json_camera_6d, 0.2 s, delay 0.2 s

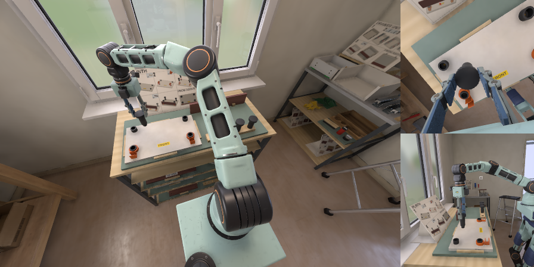R -318 -107 698, 0 62 79, 100 0 0, 50. Base. Head -17 52. Camera 676, 0 -62 -79
{"arm": {"position": [-0.318, -0.107, 0.698], "rotation": [-0.005, -0.786, 0.619, 1.000, -0.004, 0.003], "gripper": 0.050}, "base": [0.000, 0.000, 0.000], "head": [-0.304, 0.906]}

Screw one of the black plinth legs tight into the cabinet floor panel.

{"arm": {"position": [-0.369, -0.110, 0.702], "rotation": [-0.293, -0.754, 0.588, 0.956, -0.228, 0.183], "gripper": 0.040}, "base": [0.000, 0.000, 0.000], "head": [-0.303, 0.906]}
